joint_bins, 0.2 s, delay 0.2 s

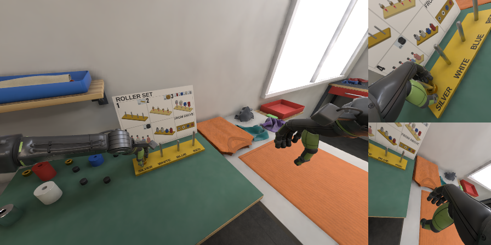R joints 89 76 -50 127 -93 95 -136, 379 -299 231, -1 0 -100, 100 9 -1, 49, tips 14 15 124, 21 79 125, 4 79 125, -13 80 122, -28 81 110. L joints 104 48 -114 110 57 -59 75, 525 189 36, 0 0 -100, -100 2 0, 37, tips 15 -21 124, 21 -72 126, 4 -72 126, -12 -73 122, -28 -75 110. Torso joints 352. Base. Head 0 32. Camera 111 0 495, 85 0 -52, 0 -100 0

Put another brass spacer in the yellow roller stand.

128 128 128 128 128 128 128 132 128 128 128 128 128 128 128 128 128 128 128 128 128 128 128 140 128 126 128 140 126 123 101 128 128 128 128 127 128 128 128 128 128 128 128 128 128 128 128 128 128 128 128 128
